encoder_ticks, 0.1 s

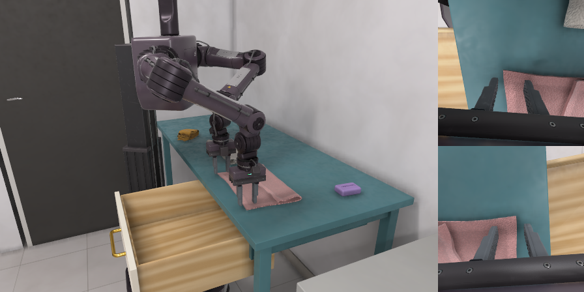R joints 93 64 -123 110 -61 -9 15, 394 -308 846, 0 0 -100, -88 -48 0, 40. L joints 86 -9 -115 104 -67 -10 140, 261 -80 846, 0 1 -100, 87 49 1, 40. Torso joints 773. Base. Camera 506 -1233 1383, -20 92 -35, 98 21 -3
3109,2771,647,3302,1355,1943,2222,40,3027,1946,734,3226,1287,1938,3646,40,773,0,0,2048

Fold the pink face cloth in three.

3088,2764,644,3291,1376,1933,2215,40,3011,1942,719,3211,1299,1925,3636,40,773,0,0,2048
